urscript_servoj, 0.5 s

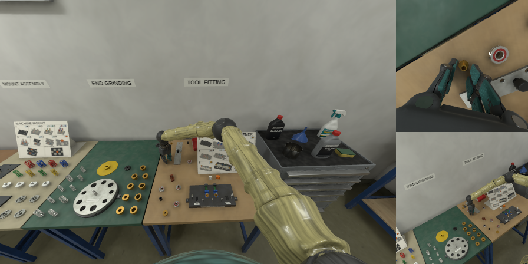R joints 88 12 61 61 -77 -63 17, 906 -5 904, 0 0 -100, 50 -86 0, 31. Torso joints 833. Base. Head -17 36. Camera 134 -26 1698, 78 -24 -58, -29 -96 0
servoj([1.5337, 0.2070, 1.0627, 1.0714, -1.3377, -1.1034, 0.2900])
rq_move(185)
set_torso([0.833])
set_base([0.000, 0.000, 0.0000])
set_head([-0.2988, 0.6206])

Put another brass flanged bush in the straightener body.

servoj([1.5380, 0.2087, 1.0624, 1.0757, -1.3356, -1.1053, 0.2913])
rq_move(255)
set_base([0.000, 0.000, 0.0001])
set_head([-0.2963, 0.6205])
